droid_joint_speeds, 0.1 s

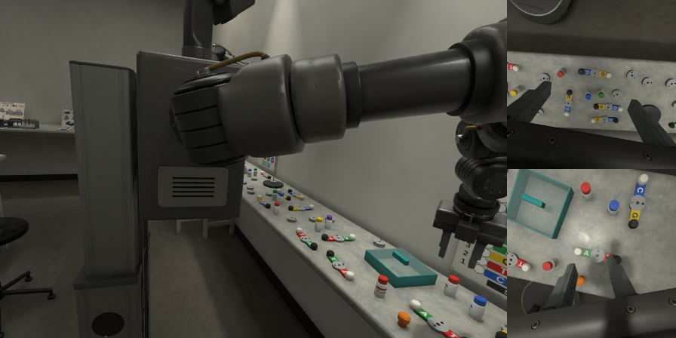R joints 109 32 -122 94 -52 6 -60, 621 -238 187, 24 16 -96, 54 -84 0, 42. L joints -10 125 8 118 -69 28 129, 371 513 322, 0 0 -100, 0 100 0, 110. Torso joints 762. Base. Camera 27 -596 467, 27 93 -24, 96 -26 9

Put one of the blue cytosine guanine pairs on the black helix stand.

[-0.40, -0.13, 0.07, -0.49, -0.01, -0.48, 0.95, 0.62, 0.00, 0.00, 0.00, 0.00, 0.00, 0.00, -0.01, 0.00, 0.000, 0.000, 0.000, 0.00]
